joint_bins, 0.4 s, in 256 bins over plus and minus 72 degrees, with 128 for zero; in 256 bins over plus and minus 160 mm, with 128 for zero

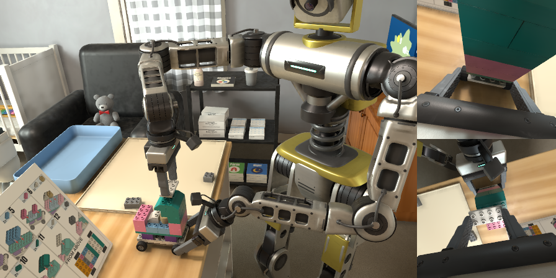R joints 91 36 -98 100 -90 83 -66, 445 -134 189, -1 -1 -100, 77 64 -1, 56. L joints 22 9 -60 88 13 -43 14, 437 -107 22, 51 -57 -64, -75 -66 0, 89. Torso joints 480. Base. Camera 787 502 686, -53 -71 -47, -78 62 -6

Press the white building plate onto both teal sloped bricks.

127 125 128 124 128 128 126 108 128 128 128 128 128 128 128 162 128 128 128 128
